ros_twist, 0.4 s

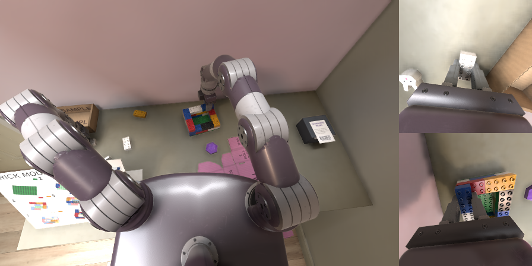R 557 -40 67, 0 0 -100, -96 -29 0, 30. L 370 541 20, 0 0 -100, 94 35 0, 30. Base. Head 0 63. Camera 3 2 845, 45 0 -89, 0 -100 0

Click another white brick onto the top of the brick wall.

right_twist: {linear: {x: -0.001, y: 0.000, z: -0.018}, angular: {x: 0.02, y: 0.02, z: 0.00}}
right_gripper: {position: 0.000}
left_twist: {linear: {x: -0.001, y: 0.000, z: 0.000}, angular: {x: 0.00, y: 0.00, z: 0.00}}
left_gripper: {position: 0.000}
cmd_vel: {linear: {x: 0.000, y: 0.000}, angular: {z: 0.000}}
head: {pan: 0.00, tilt: 0.00}
